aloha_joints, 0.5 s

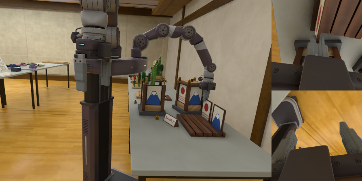R joints 60 28 0 118 0 34 -60, 239 -499 349, 0 0 -100, 0 -100 0, 94. L joints 20 60 19 68 0 32 -81, 506 354 154, 0 0 -100, -87 -49 0, 4. Torso joints 872. Base. Camera 556 -877 443, -42 88 -22, 89 44 5
[0.356, 1.054, 0.332, 1.195, -0.003, 0.558, -1.412, 0.04, 1.051, 0.483, 0.007, 2.067, 0.000, 0.586, -1.052, 1.00, 0.872, 0.000, 0.000, 0.000]

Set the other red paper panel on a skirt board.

[0.354, 0.813, 0.355, 1.375, -0.003, 0.594, -1.408, 0.00, 1.053, 0.483, 0.007, 2.068, 0.001, 0.585, -1.054, 1.00, 0.872, 0.000, 0.000, 0.000]
